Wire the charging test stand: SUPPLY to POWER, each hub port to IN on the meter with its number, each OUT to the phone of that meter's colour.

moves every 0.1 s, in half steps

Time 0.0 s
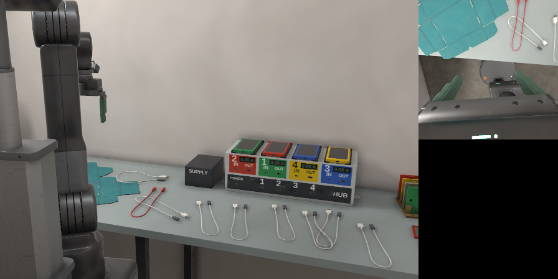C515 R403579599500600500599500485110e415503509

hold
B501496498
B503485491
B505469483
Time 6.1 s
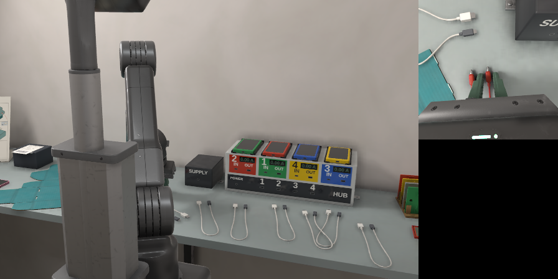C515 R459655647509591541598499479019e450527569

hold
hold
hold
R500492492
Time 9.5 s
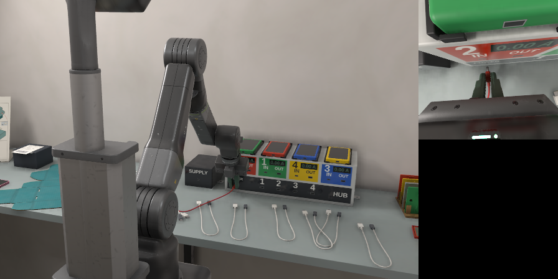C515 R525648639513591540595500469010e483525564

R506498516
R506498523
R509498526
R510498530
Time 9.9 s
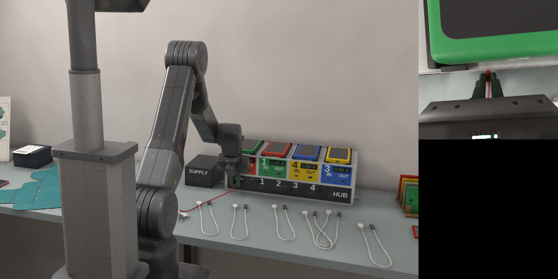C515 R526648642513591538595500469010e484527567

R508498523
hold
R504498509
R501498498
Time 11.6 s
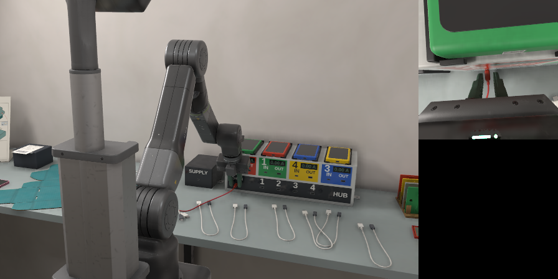C515 R526648641513591539595500469020e484526566

R498480493
R487464486500496500500
R471452479500492500500
R451456482500490500500
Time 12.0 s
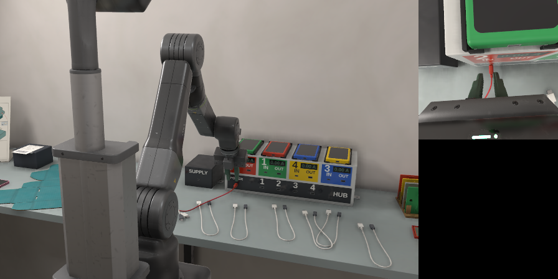C515 R523641639512591540596500471020e481522560

R430476490500486500500
R412496502500480500500
R400508507500478500500
R392512506500476500500
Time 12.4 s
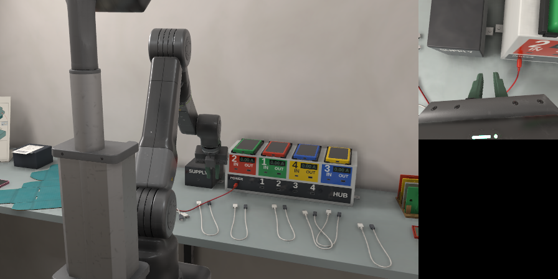C515 R502640639506591541599500487020e473519557

R390510508502476501500
R392510506501476502500
R393510509499476502500
R391512508500476500500
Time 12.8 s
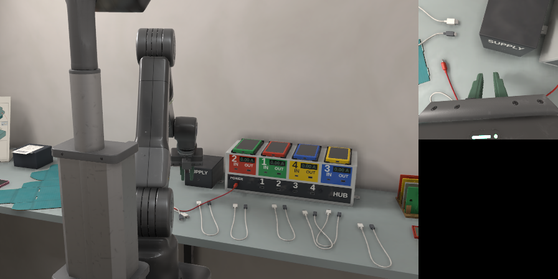C515 R478642641498591542600500505020e464519558

R392512506502476501500
R399510504501478502500
R407510504499478502500
R424508503500482500500
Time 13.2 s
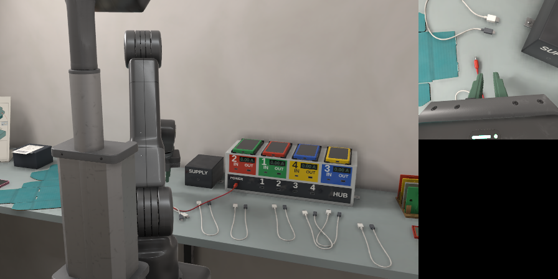C515 R457645643491591541598500521020e455520560

R449504504500488500500
R470500502
R490498499501498502500
hold
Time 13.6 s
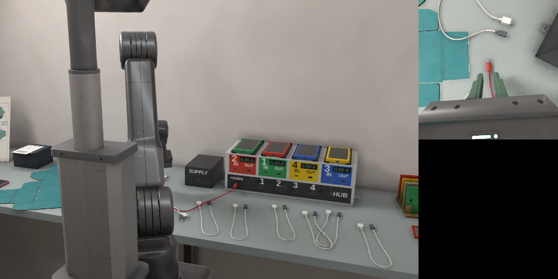C515 R451645644489591541597500525020e452521561

R503498497500500500500
hold
hold
R499508504
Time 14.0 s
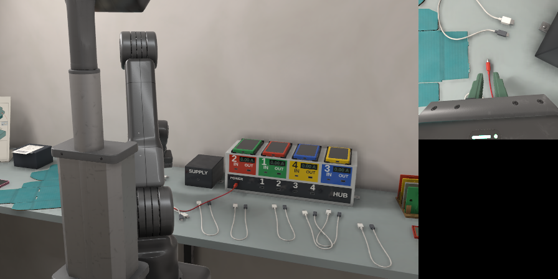C515 R451645644489591541597500525020e452521561

R499520510
R497532518
R496536522
R495532517
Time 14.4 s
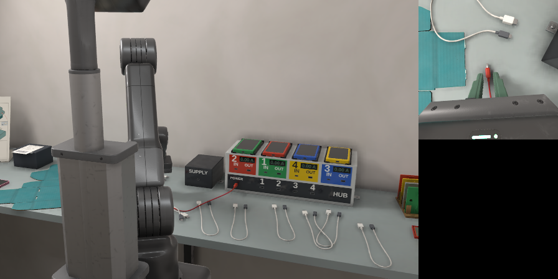C515 R450653648489591541597500525020e451525567

R497524512
R498510506
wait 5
R502498499
hold
hold
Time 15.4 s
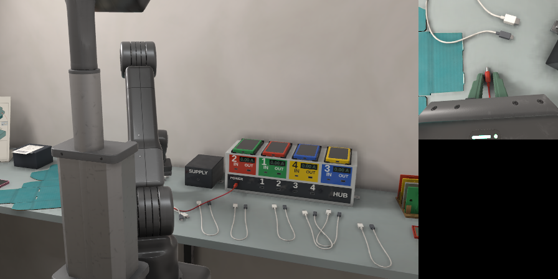C515 R450655650489591541597500525020e450528570

hold
R501498498500500500480
hold
hold
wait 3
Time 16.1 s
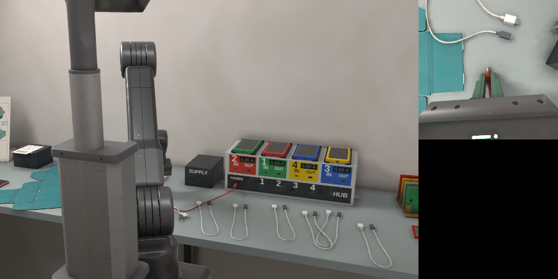C515 R450655650489591541597500525010e450528570

R502494492
R504486485500502500500
R513472470500506500500
R521458456500512500500
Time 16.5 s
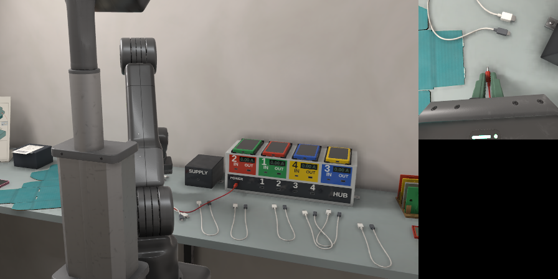C515 R451652646490591541597500523010e451525567

R540452455500518500500
R562456466500526500500
R579470485500534500500
R585488508501536498500
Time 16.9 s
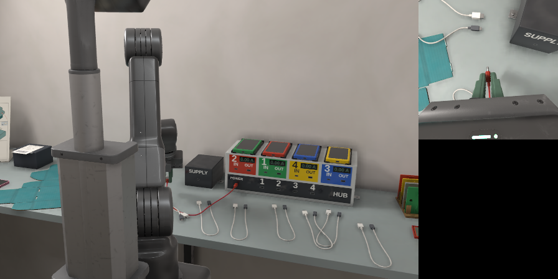C515 R466643640499591542600500501010e456518558

R585502522501536498500
R585508529500534500500
R579508529500532500500
R568508524501528498500
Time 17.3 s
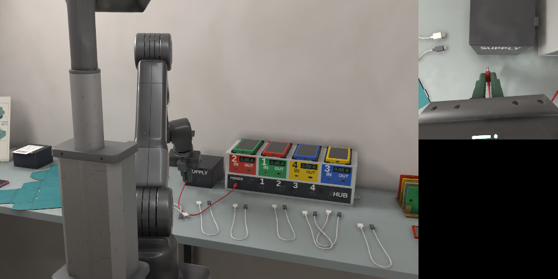C515 R483645646510591540597500476010e462522563

R548512520501520498500
R528516518502510499500
R511516512502504501500
R503506503500502500500
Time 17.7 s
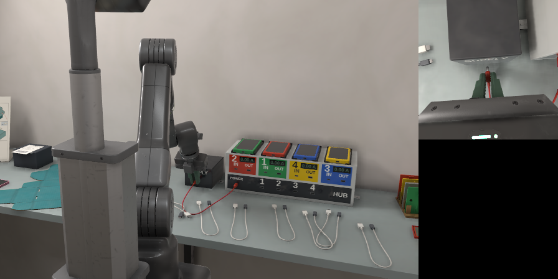C515 R489649650513591540595500469010e464525568

hold
hold
hold
R501500504502500501500
R503498511
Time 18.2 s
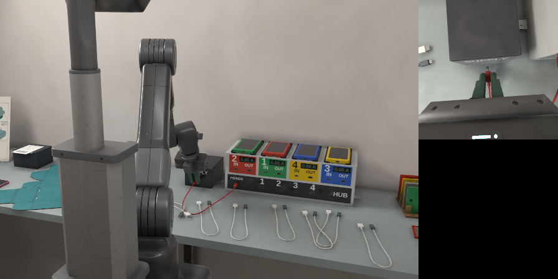C515 R489649650513591540595500469010e464526569

R507498519
R508498523
R509498527
R510498532
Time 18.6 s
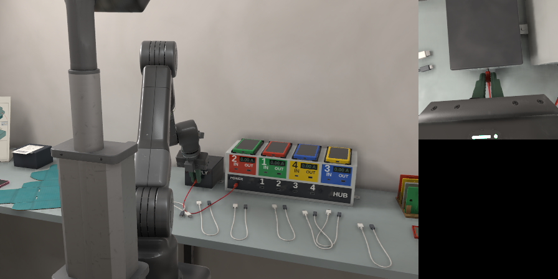C515 R490648653513591539595500468010e465528571

R510498530
hold
R503498511506500500500
R500498500
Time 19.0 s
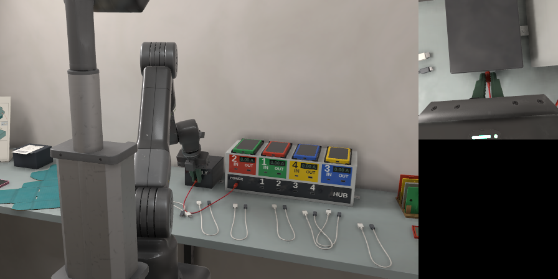C515 R490649654513591538595500468010e465528571

R499498498
R501498498
hold
hold
R501498498502500499510
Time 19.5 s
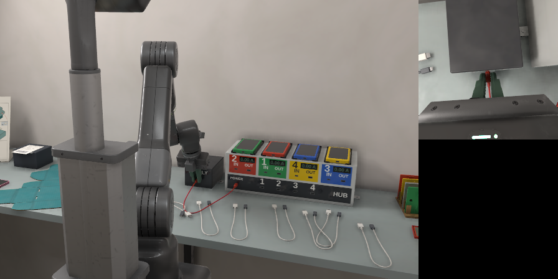C515 R490649654513591540595500468010e465528571

hold
hold
hold
hold
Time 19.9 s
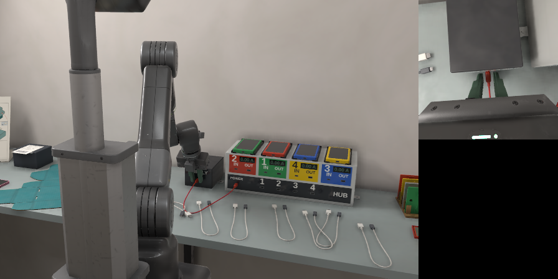C515 R490649654513590540595500468020e465527571

hold
R499490496
R499478489
R502462478
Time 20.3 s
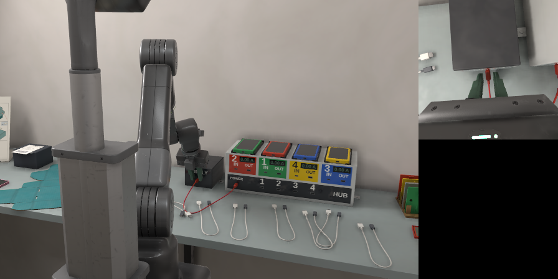C515 R490646653513590541595500468020e465526569

R514450465
R534456454
R558476450500498500500
R578494447
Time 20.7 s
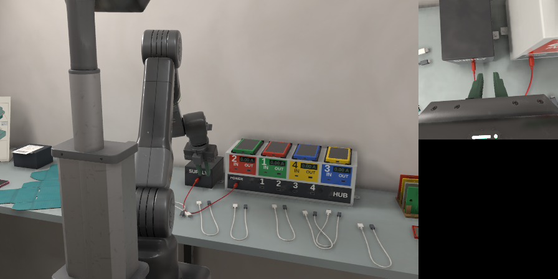C515 R499638643513590541595500469020e468520559

R591504445500498500500
R596506442500498500500
R598506443
R598506441498498499500
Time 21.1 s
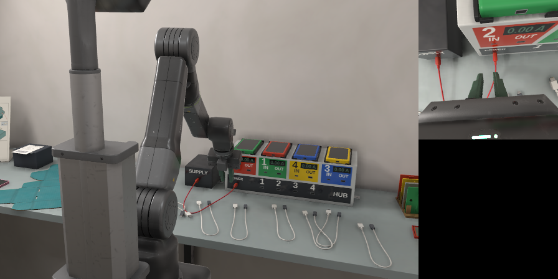C515 R520640631512590541596501470020e478518555

R596506440
R596506442501498498500
R596508442501498498500
R598508443500498500500
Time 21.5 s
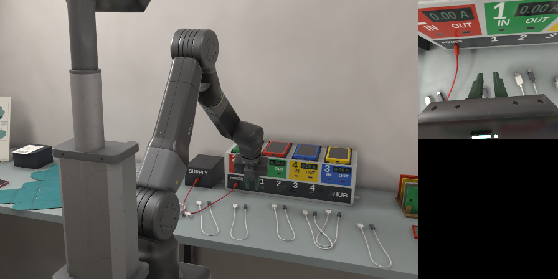C515 R541642618512590541596500472020e490518551

R596506442500498500500
R596506440498498499500
R596508440499498498500
R596506442501498498500
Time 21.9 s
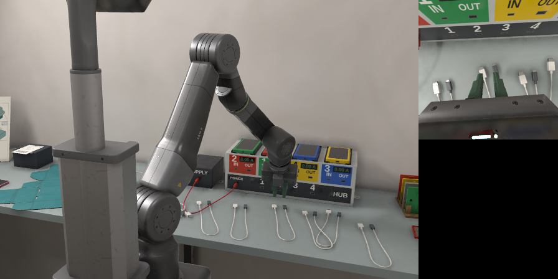C515 R560643607511590541596500474020e502521547

R596506442500498500500
R591506445500498500500
R583506449
R568504459499498498500
